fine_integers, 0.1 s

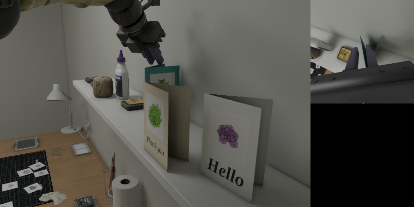R 542 463 1515, 60 36 -72, 52 -86 0, 20. Camera 217 -221 1604, 41 87 -27, 90 -43 0
54206,46331,151467,-26369,-7345,-10696,1975

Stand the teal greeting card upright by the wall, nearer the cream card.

55154,46864,149866,-26372,-7348,-10698,1975
